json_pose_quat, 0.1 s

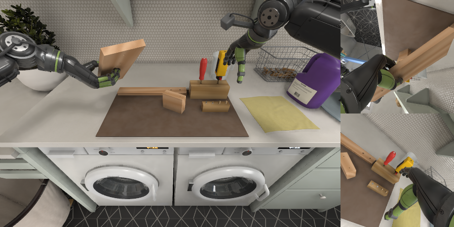R 594 -223 212, 1 -2 -100, 100 1 1, 96, tips 15 -24 117, 21 117 118, 4 117 119, -13 118 115, -28 115 94. L 577 195 228, 70 -72 1, 39 38 84, 12, tips 16 -32 124, 22 -59 125, 4 -59 124, -13 -57 122, -27 -56 109. Base. Head 0 41. Camera 109 1 439, 75 0 -66, 0 -100 0
{"right": {"position": [0.594, -0.223, 0.212], "rotation": [0.008, 0.705, 0.709, -0.004], "gripper": 0.096, "thumb": [0.015, -0.024, 0.117], "index": [0.021, 0.117, 0.118], "middle": [0.004, 0.117, 0.119], "ring": [-0.013, 0.118, 0.115], "little": [-0.028, 0.115, 0.094]}, "left": {"position": [0.577, 0.195, 0.228], "rotation": [0.706, 0.551, 0.439, 0.068], "gripper": 0.012, "thumb": [0.016, -0.032, 0.124], "index": [0.022, -0.059, 0.125], "middle": [0.004, -0.059, 0.124], "ring": [-0.013, -0.057, 0.122], "little": [-0.027, -0.056, 0.109]}, "base": [0.000, 0.000, 0.000], "head": [-0.001, 0.719]}

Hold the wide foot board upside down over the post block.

{"right": {"middle": [0.004, 0.117, 0.118]}, "left": {"position": [0.583, 0.215, 0.221], "rotation": [0.697, 0.583, 0.397, 0.126], "gripper": 0.000, "thumb": [0.012, -0.059, 0.114], "index": [0.020, -0.041, 0.118], "middle": [0.004, -0.053, 0.122], "ring": [-0.012, -0.052, 0.120], "little": [-0.026, -0.055, 0.109]}, "head": [-0.004, 0.719]}
